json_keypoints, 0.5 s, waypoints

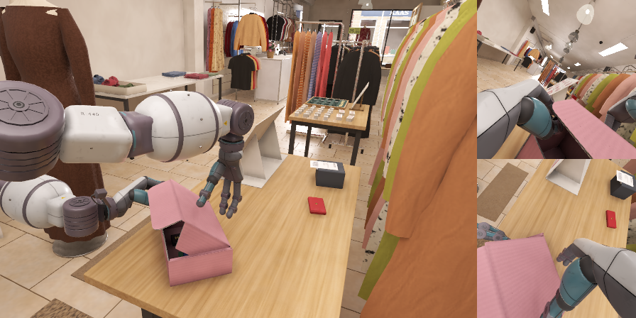R 830 -88 144, -52 -32 -80, 67 43 -60, 118, tips 21 -11 153, 30 127 154, 6 127 155. L 742 48 112, 92 -26 -31, -34 -90 -26, 2, tips 22 -47 154, 30 -70 155, 6 -70 153. Base. Camera 586 -757 581, 39 84 -38, 91 -41 4
{"right": {"points": [892.3, -50.5, 239.9, 784.1, -117.8, 186.0, 876.7, -59.2, 102.7], "thumb": [21.0, -11.0, 152.7], "index": [30.0, 127.0, 154.4], "middle": [5.6, 127.2, 154.7]}, "left": {"points": [632.3, 78.8, 148.8, 738.5, 38.0, 109.1, 746.1, 58.2, 114.9], "thumb": [21.8, -47.4, 153.6], "index": [29.7, -70.4, 155.3], "middle": [6.4, -70.0, 153.2]}, "base": [0.0, 0.0, 0.000]}

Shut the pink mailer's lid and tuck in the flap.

{"right": {"points": [884.2, -54.7, 205.5, 772.4, -119.3, 155.7, 864.9, -65.3, 68.8], "thumb": [21.1, -12.0, 152.6], "index": [29.9, 127.1, 154.8], "middle": [5.7, 127.3, 154.7]}, "left": {"points": [624.2, 79.4, 149.5, 729.3, 35.9, 108.7, 738.9, 61.2, 116.1], "thumb": [21.2, -43.2, 152.6], "index": [29.7, -75.0, 154.9], "middle": [6.4, -74.3, 153.2]}, "base": [-0.1, 0.1, 0.000]}
